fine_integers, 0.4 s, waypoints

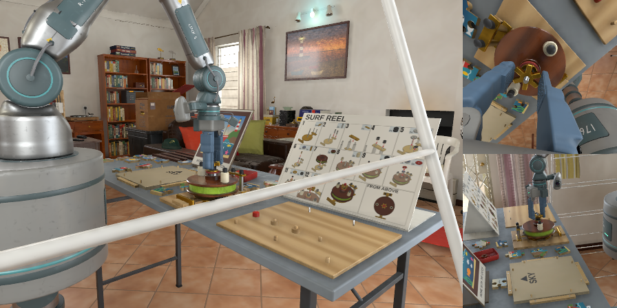R 466 -54 917, -1 0 -100, -87 -50 1, 45. Base. Camera -56 -884 1111, 58 80 -16, 81 -59 1
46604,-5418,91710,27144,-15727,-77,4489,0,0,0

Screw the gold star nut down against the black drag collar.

46721,-3373,91695,17230,-26184,-100,3511,17,16,0
